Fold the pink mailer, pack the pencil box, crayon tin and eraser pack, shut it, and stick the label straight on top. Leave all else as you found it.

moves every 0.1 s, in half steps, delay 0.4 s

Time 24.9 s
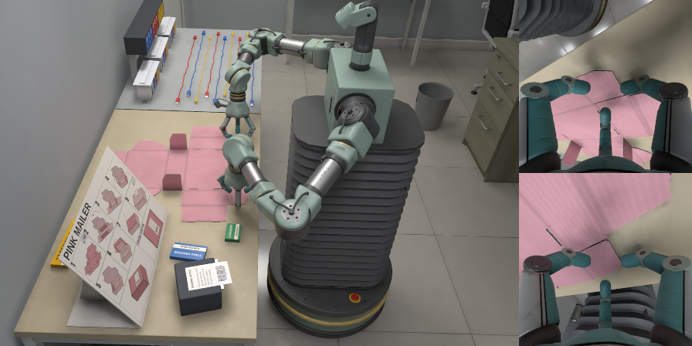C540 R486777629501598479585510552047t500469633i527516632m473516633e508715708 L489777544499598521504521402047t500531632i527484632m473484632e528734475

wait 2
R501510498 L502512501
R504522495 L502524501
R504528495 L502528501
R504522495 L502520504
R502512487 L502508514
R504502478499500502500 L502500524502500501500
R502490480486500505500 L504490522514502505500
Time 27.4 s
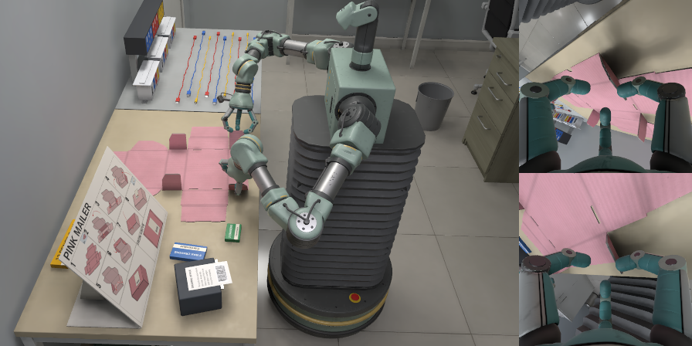C540 R486766619490587451581535546041t500469633i520510627m473516633e514720714 L488766554487586549497549413043t500525629i527484632m473484632e536739472

R499540532 L502538470t500503500
L499516487
L502504497t500501500
R502498501502500501500i501501500
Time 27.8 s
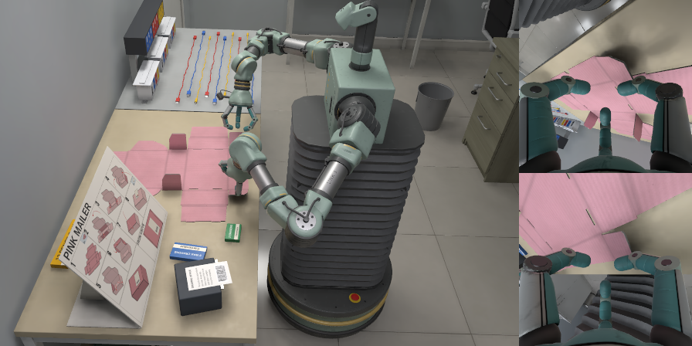C540 R486768626493590458583529548043t500469633i522512631m473516633e516718716 L489768547490590542499542409046t500529633i527484632m473484632e537736470

hold
hold
hold
R501524498504500498500 L499522504494500498500
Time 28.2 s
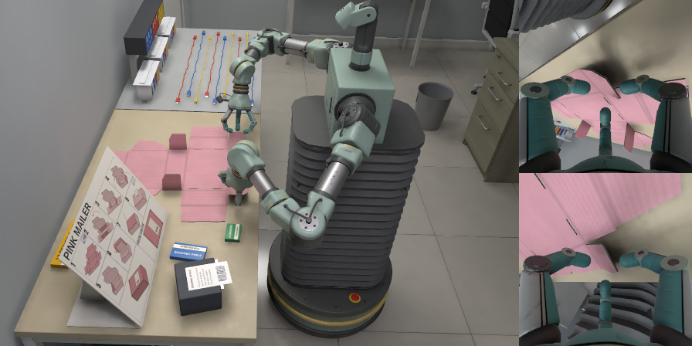C540 R486772628494592460583526548046t500469633i527515633m473516633e516718717 L489772544492591540500540408047t500531633i527484632m473484632e538736470

R499546494510500497500 L500546510489498495500
R499550482521500491500 L500550524477498491500
R499532467533500489500 L497534538468498486500
R499514457541500491500 L497514545459500488500
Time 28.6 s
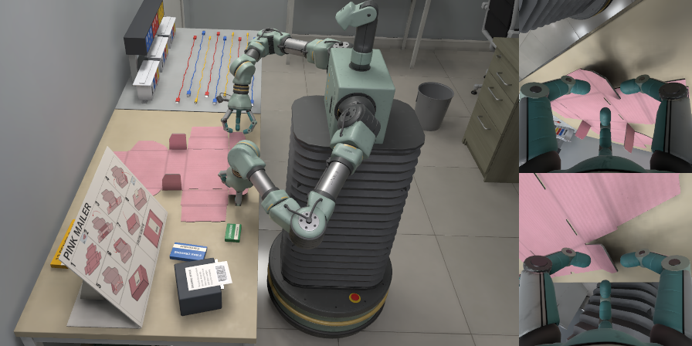C540 R486772628494592461583526549047t500469633i527516633m473516633e516718717 L489772544491591540500540408047t500531633i527484632m473484632e538736470

R503508455546500494500 L497508545455498490500
R504508461544500497500 L499506542456500495500
R504504464539502501500 L502504538460500498500
R504496468526502502500 L501494536473500500500
